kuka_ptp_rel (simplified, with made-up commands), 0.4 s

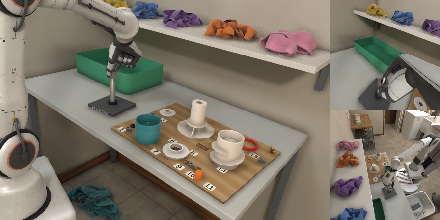R joints -26 4 107 29 45 -40, 523 376 172, -20 32 -93, 81 59 3, 20, tips 22 38 176, 22 95 178, 9 64 89, -14 61 80, -31 59 72. Torso joints 373. Base. Camera 19 -666 572, 54 71 -44, 82 -57 8

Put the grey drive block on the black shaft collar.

PTP_REL {A1 0.02, A2 3.27, A3 4.59, A4 9.54, A5 -6.60, A6 -7.67}
GRIP(5.5)
